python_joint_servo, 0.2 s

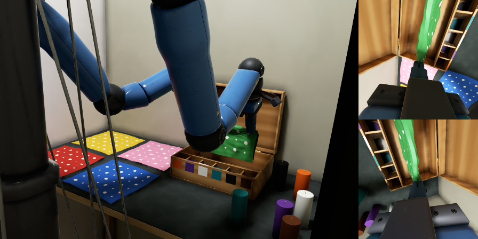R joints 2 20 101 0 -103 -92, 600 -232 217, 30 0 -95, 95 0 30, 2. L joints -29 30 86 -9 -99 -64, 600 -31 216, 31 0 -95, -95 0 -31, 2. Torso joints 760. Base. Camera -409 -519 527, 84 48 -27, 51 -86 4
right.servo_j([0.035, 0.356, 1.760, 0.008, -1.806, -1.606])
right.gripper.move(0.002)
left.servo_j([-0.502, 0.518, 1.494, -0.154, -1.736, -1.110])
left.gripper.move(0.002)
torso.move(0.760)
base.move(0.000, 0.000, 0.000)

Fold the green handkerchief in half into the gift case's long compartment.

right.servo_j([0.035, 0.415, 1.636, 0.011, -1.723, -1.606])
right.gripper.move(0.000)
left.servo_j([-0.475, 0.584, 1.353, -0.145, -1.651, -1.123])
left.gripper.move(0.000)
